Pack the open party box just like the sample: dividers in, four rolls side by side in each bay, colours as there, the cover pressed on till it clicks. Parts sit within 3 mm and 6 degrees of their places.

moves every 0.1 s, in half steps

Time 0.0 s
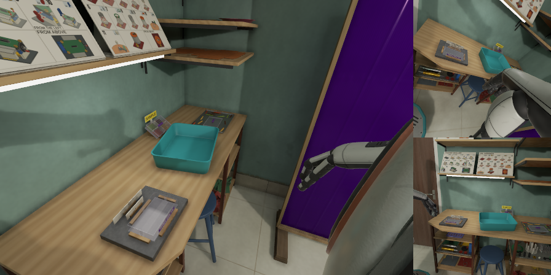C529 R581589332501600500435501576136t521485675i530648677m506649678r482650673l460647646e521513253

hold
B501496499
B503487497
B506474494
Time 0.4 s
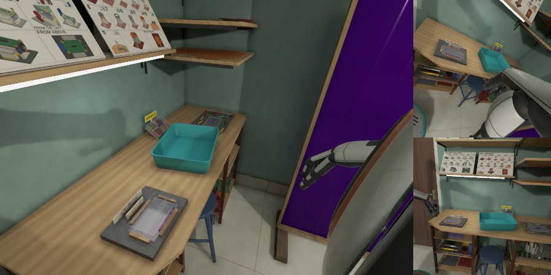C529 R584588334501600500436500577136t521485675i530648677m506649678r482650673l460647646e523513255

B508461492
B510450489
B512445488
B513440487
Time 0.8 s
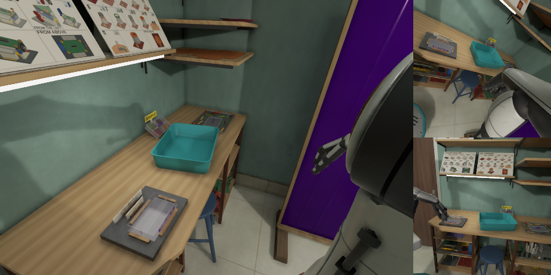C529 R601589351501600500438500579136t521484675i530648677m506649678r482650673l460647646e536513272

R500500502 B513441487
B512442487
B511447488
B509456490
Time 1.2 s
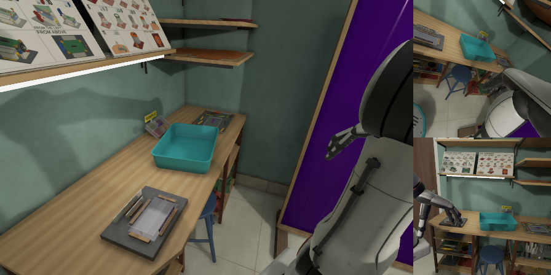C529 R620589369501600500441501581136t521484675i530648677m506649678r482650673l460647646e552513293

B507467492
B505480495
B503491498
B505494500
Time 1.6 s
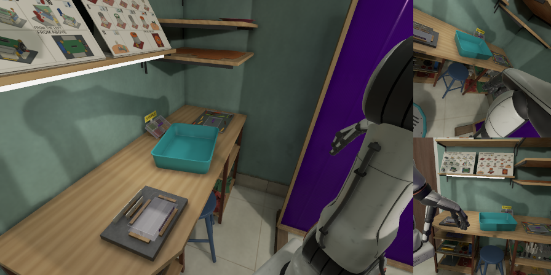C529 R626588374501600500442500582136t521484675i530648677m506649678r482650673l460647646e559513301

B512489501
B521480500
B529473500
B535466500
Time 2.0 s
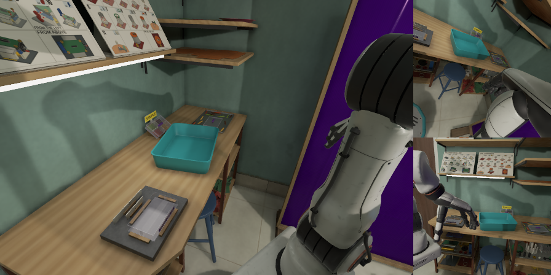C529 R628588388501600500442500582136t521484675i530648677m506649678r482650673l460647646e560513312

B540462500
B544458500
B546456500
B546455500
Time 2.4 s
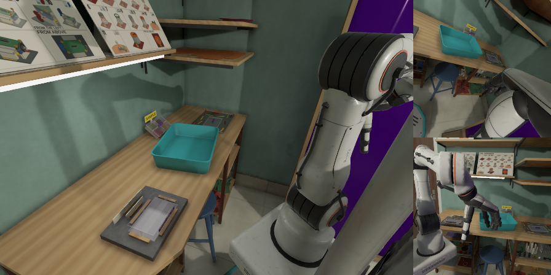C529 R632588415501600500442500582136t521484675i530648677m506649678r482650673l460647646e564513338

B545456500
B543458500
B539463500
B534468500
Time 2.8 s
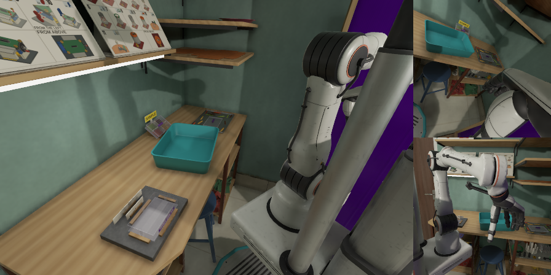C529 R636589440501600500442501582136t521484675i530648677m506649678r482650673l460647646e568513364

B526475500
B518482500
B510490500
hold
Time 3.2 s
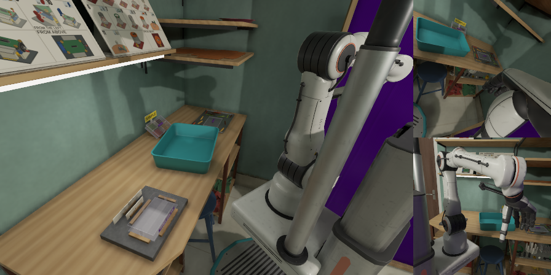C529 R637589450501600499442501582136t521484675i530648677m506649678r482650673l460647646e570513376

hold
hold
hold
hold
hold
